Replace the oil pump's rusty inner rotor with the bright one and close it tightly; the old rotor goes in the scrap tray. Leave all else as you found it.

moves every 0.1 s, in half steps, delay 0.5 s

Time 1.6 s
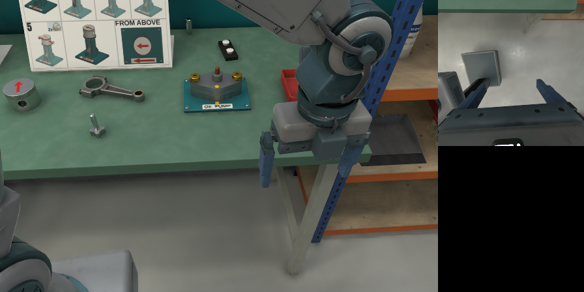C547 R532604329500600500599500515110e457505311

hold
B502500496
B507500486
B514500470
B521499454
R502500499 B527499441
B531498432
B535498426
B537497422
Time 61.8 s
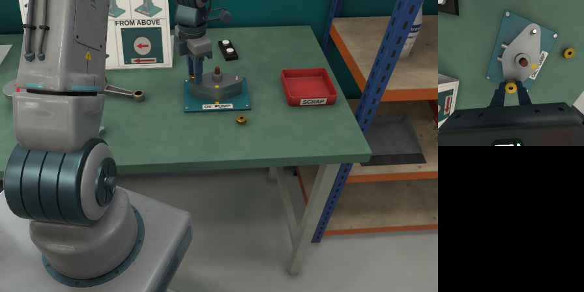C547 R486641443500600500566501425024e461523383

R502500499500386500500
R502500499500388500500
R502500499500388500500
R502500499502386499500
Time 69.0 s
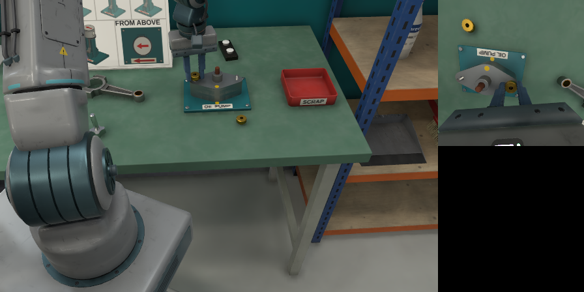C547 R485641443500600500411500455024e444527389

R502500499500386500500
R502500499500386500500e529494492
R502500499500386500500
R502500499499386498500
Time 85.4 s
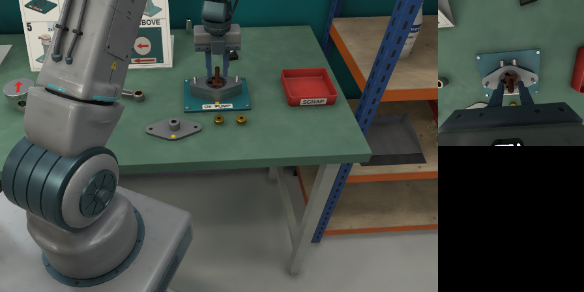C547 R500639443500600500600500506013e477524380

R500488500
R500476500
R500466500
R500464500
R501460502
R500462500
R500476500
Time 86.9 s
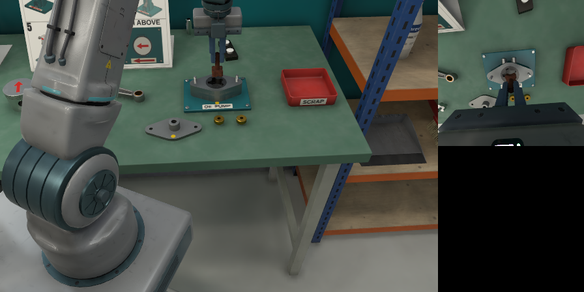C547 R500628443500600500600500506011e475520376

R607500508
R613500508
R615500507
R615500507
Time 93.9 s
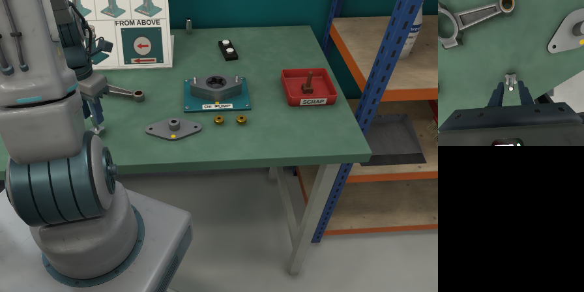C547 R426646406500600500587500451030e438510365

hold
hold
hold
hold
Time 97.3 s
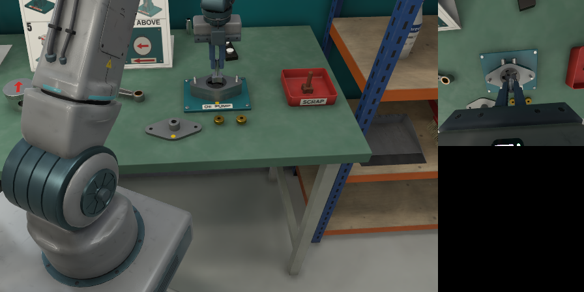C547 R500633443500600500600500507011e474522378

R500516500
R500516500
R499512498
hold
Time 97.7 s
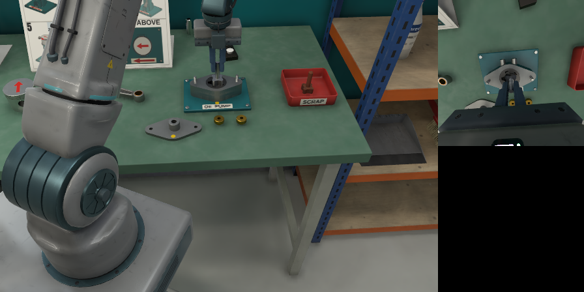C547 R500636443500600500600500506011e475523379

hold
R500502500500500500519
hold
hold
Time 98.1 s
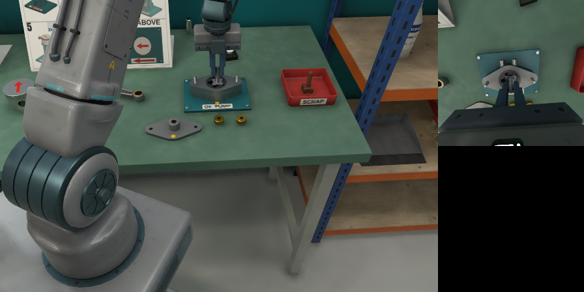C547 R500639443500600500600500506011e476524381

hold
R500488500
R500470500
R493452492500500500505
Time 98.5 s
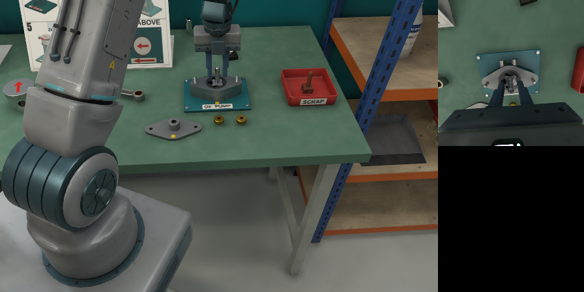C547 R500639443500600500600500506030e476524381

R480444475
R464452453500500500504
R447474430
R436494417500500500505
R431500410
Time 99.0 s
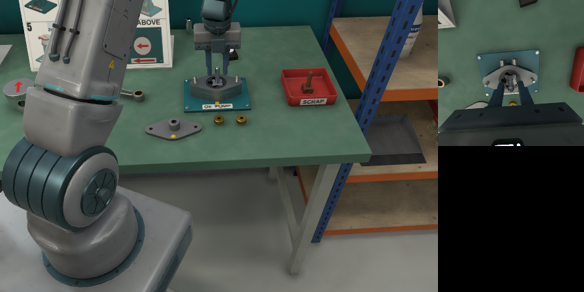C547 R500635443500600500600500506030e475522378

R431502410498500501505
R431508410
R441530426
R459560447
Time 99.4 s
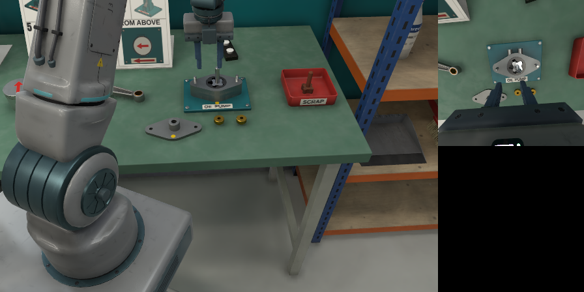C547 R492628432500600500600500506044e468512367

R477574472
R491564488
R497540497500500500504
hold
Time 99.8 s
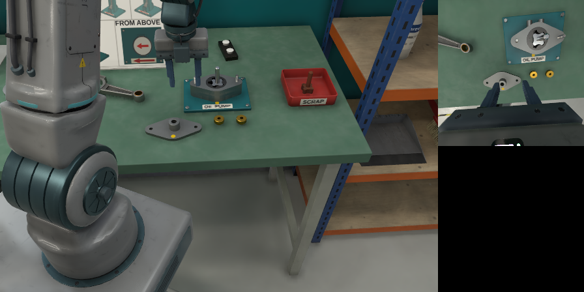C547 R480629416500600500600500506049e462507358

R501504502500500500497
hold
R502500499
hold
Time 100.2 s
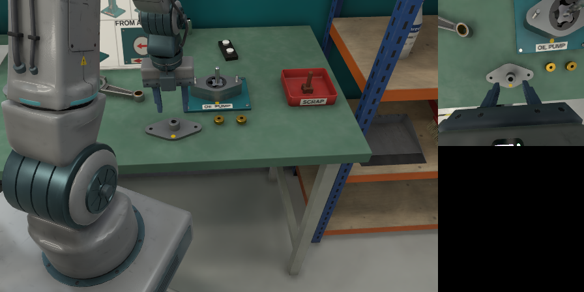C547 R474642409500600500600500506049e463510364

hold
hold
R500514500500500500494
R498530501500500500492
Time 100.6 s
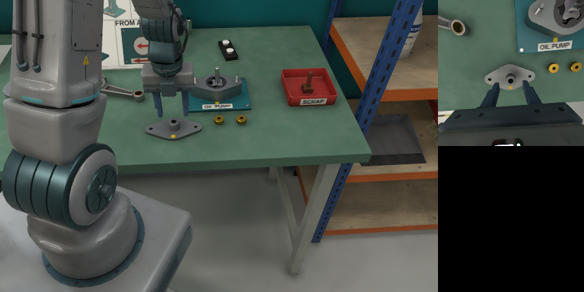C547 R474643409500600499600500506050e463510364

R497538499
R500534500
R500530500
R500526500
R500516500
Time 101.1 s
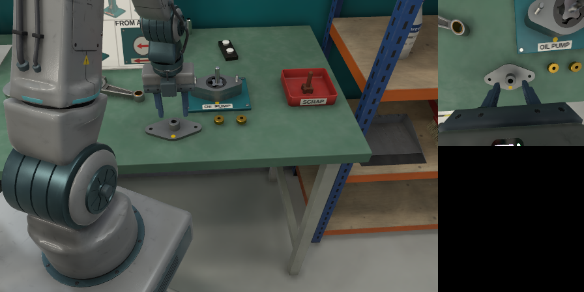C547 R474645409500600500600500506042e463512367

hold
hold
R500498500503500501460
R500498500501500502460
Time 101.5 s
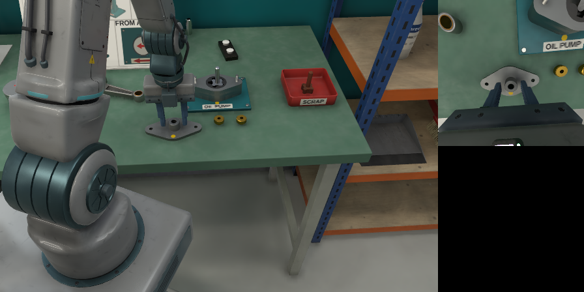C547 R473652409500600499600500506042e465515372

R502500499500500500470
hold
R498500501
hold
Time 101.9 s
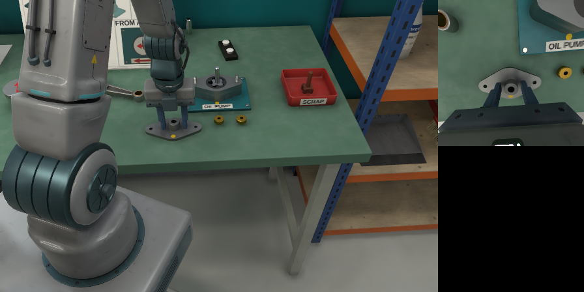C547 R473654409500600500600500506042e465515373

hold
hold
hold
R500482500
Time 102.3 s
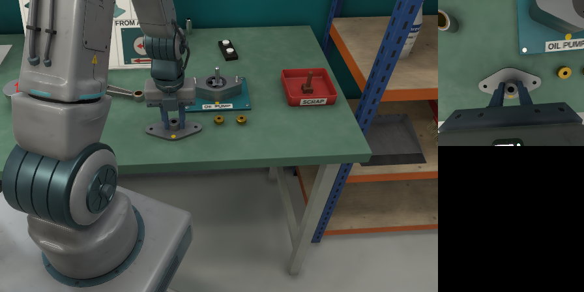C547 R474654409500600500600500506027e465515373

R500462500
R500434500
R503414501
R504402505
R509402512
R527424535
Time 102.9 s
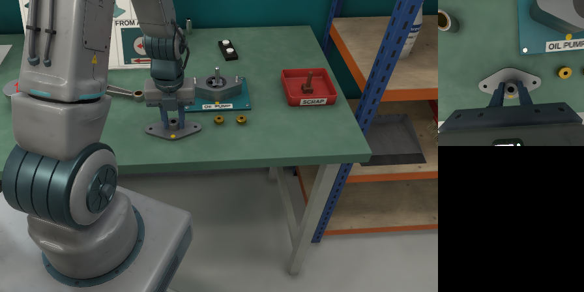C547 R473651409500600500600500506027e464513370

R547448560
R559476576
R562492584e525530557
R562500584
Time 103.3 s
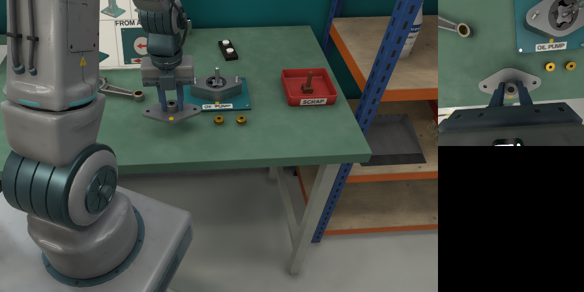C547 R474634409500600500600500506027e460506355

R562502584
R562502578
R555504570
R539512550
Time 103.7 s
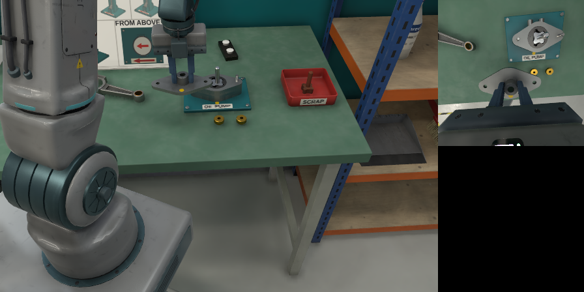C547 R482625420500600500600500506027e463507358

R523520528
R510516509
hold
hold
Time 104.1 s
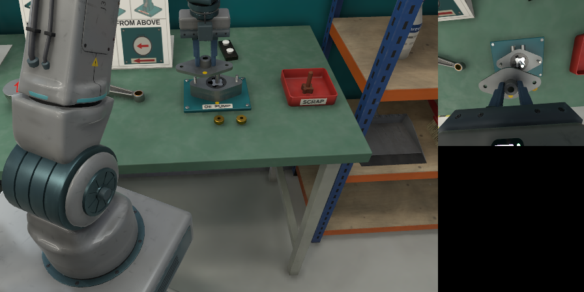C547 R496625438500600499600500506027e471517373

hold
hold
hold
hold
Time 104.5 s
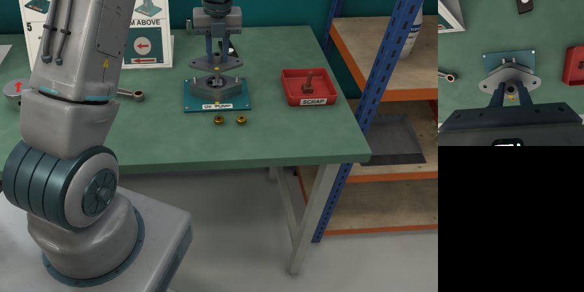C547 R501628444500600500600500506027e473520376

R498498501
hold
R498498501
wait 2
R500506500
R499512498
R499518498
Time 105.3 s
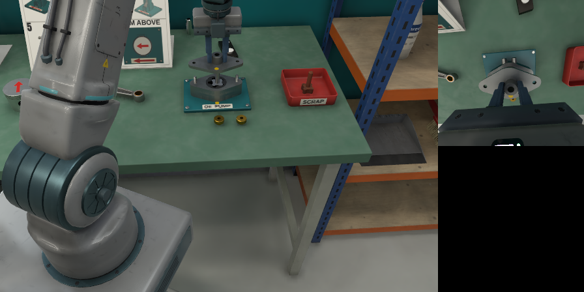C547 R500628444500600500600500506027e473520376

R499518498
R500524500
R500528500
R500526500
R500520500
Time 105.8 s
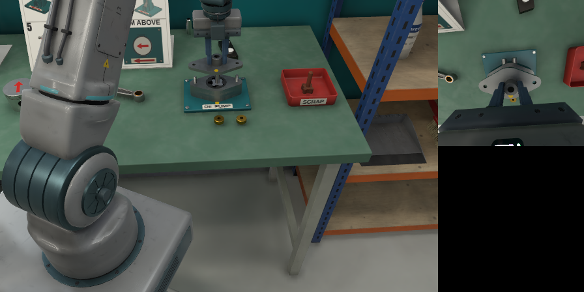C547 R500630443500600500600500506027e473521377

R500518500
R500522500
R500524500
R500522500
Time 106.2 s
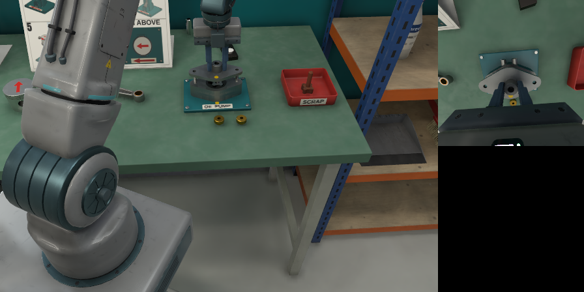C547 R500636443500600500600500506027e474523380

R500512500
hold
hold
R499502498500500500514
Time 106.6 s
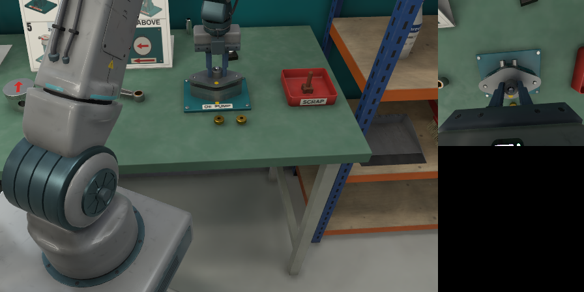C547 R500640443500600500600500506027e475524381

R499502498500500500513
hold
hold
R502490499
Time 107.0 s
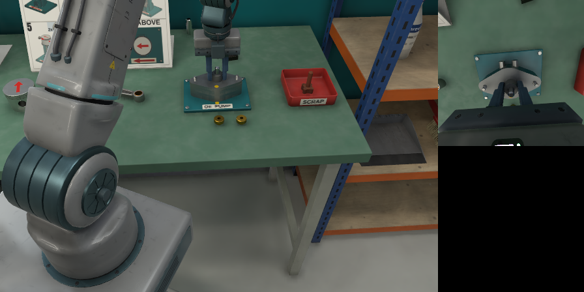C547 R500642443500600500600500506027e475526382

R502472499
R501450497500496500500
R500434489500486500504
R501442468500476500500
R502466440500470500500
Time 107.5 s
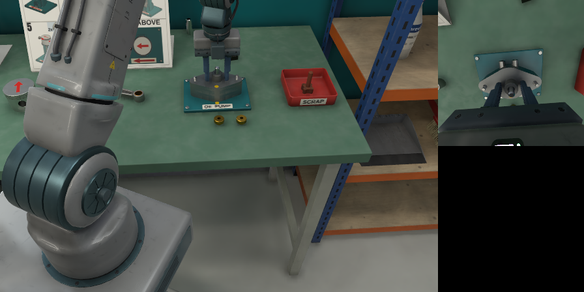C547 R500642443500600500600500506040e475526382

R504488416500466500500
R505498407500464500500
R504508411500462500503
R501524427498462501500
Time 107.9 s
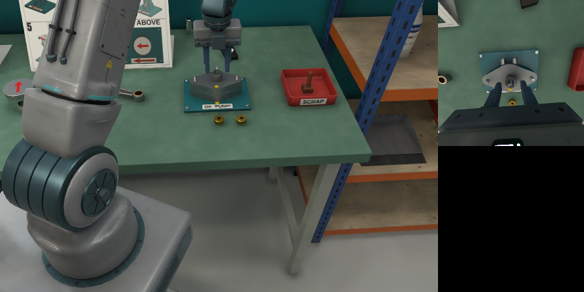C547 R500632442500600500599500513044e474520375

R503544448498464501500
R500564470500464500500
R499568485500468500500
R499558496500476500500
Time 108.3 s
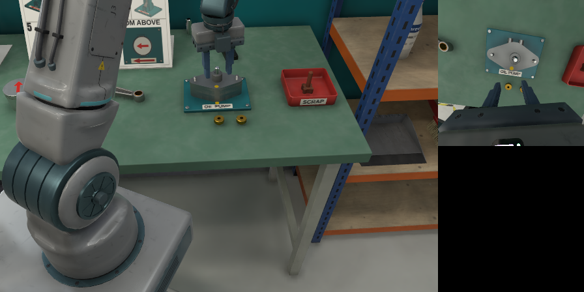C547 R501629425500600501593500536047e474512363

R500538500500486500500
hold
R500504500
hold
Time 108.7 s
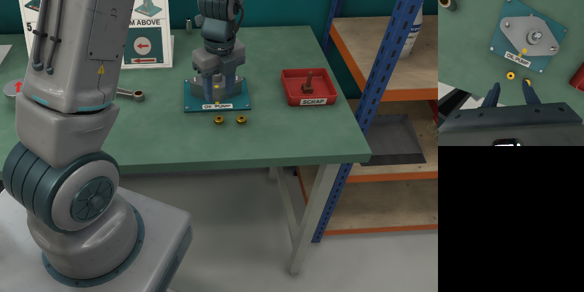C547 R501639415500600500581500559047e479515364

R502500499
R502508499500500500493
R502522499
R500532500
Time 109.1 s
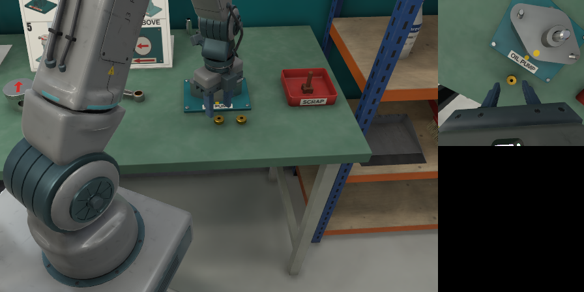C547 R501646415500600500575500566047e481517367

R501534502
R500530500
R500526500
R499520498500500500503
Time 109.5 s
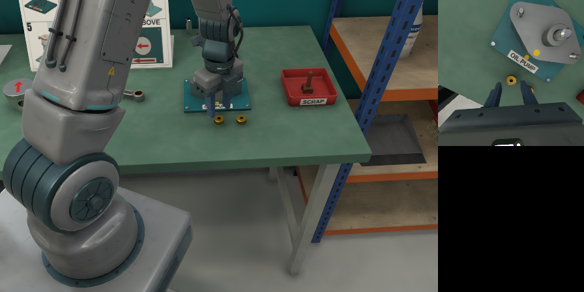C547 R501648415500600500575500566040e482518368

R500510500
R500502500500500500495
hold
R500500500500500500462
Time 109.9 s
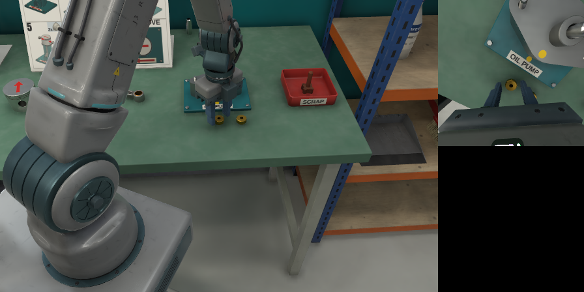C547 R501654415500600500575500566040e484521372

hold
hold
hold
hold
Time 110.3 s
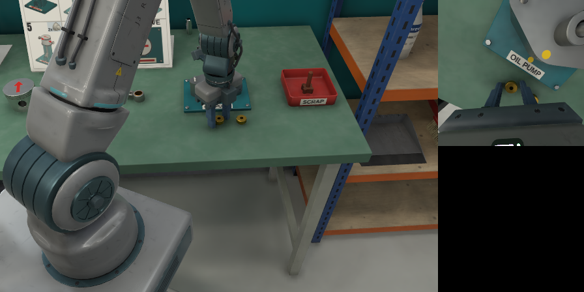C547 R501655415500600500575500566038e484522373

hold
R502482499500490500500
R502460499500476500500
R500434500500444500500
R497420503500414500500
R494420513500398500500
R487430524500394500500
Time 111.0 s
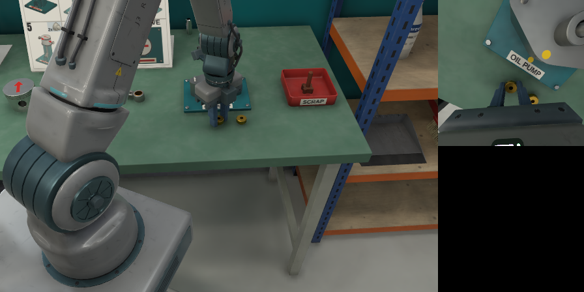C547 R501655415500600500575500566024e484522372

R476450540500394500500
R467470556500392500500
R457488571500392500500
R455496580501392502500e521532541
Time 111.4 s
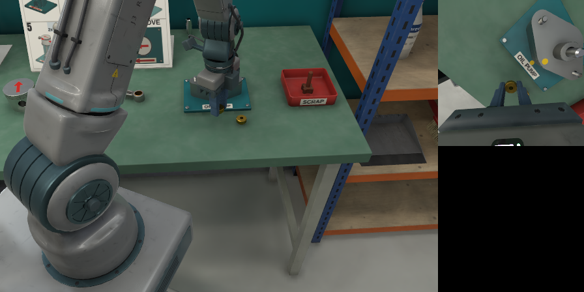C547 R501644415500600500546500589024e484517364

R453502581501394502500
R456508573502396499500
R470520551502412499500
R484528527502434499500
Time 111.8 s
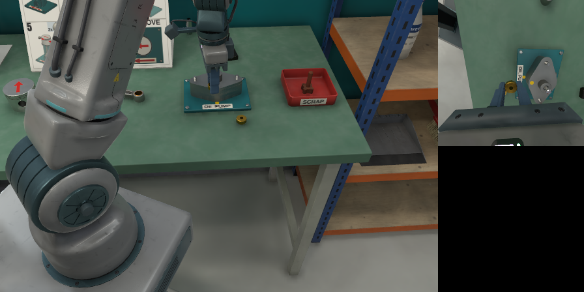C547 R496633425500600499464501593024e487517361

R495520510501462502500
R499508503
hold
hold
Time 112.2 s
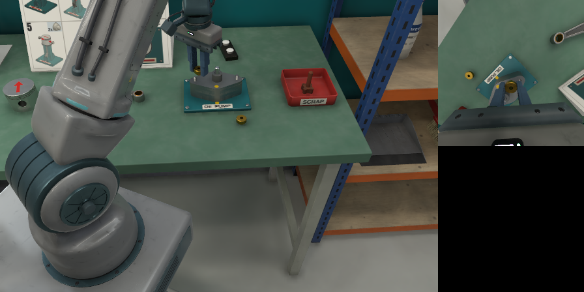C547 R487633440501600500410501544024e491524371

R501504497500492500500
R501510497500484500500
R499514498500482500500
R500514500500486500500
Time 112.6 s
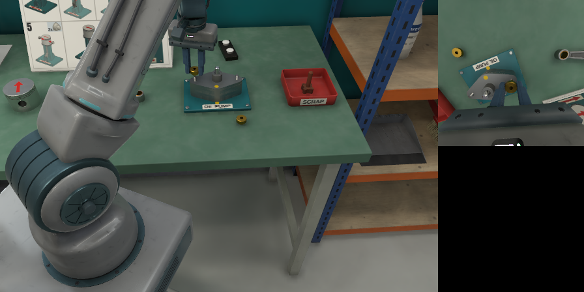C547 R486637443500600500402500522024e494527372

R500514500500490500500
R500514500500492500500
hold
hold
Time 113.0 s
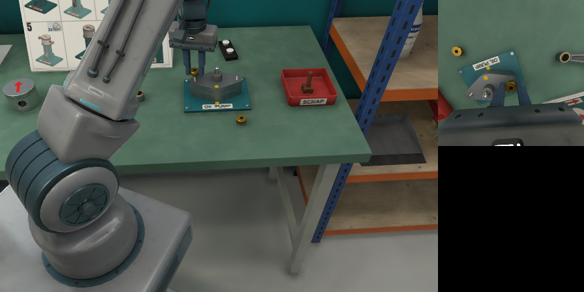C547 R486638442500600500401500517024e495528372

R500506500500546500500
R500506500500592500500
R500506500500616500500
R500506500500618500500
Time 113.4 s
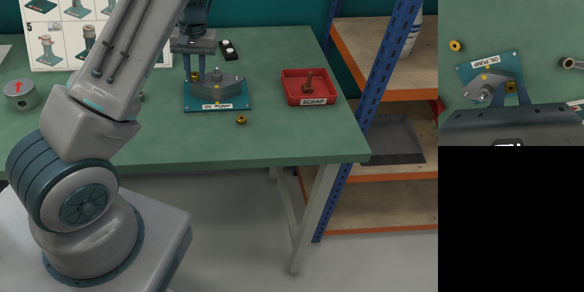C547 R486641442500600500400500508024e496530373

R500506500500618500500
R500506500498618501500
R500506500498618501500
R500506500498620501500
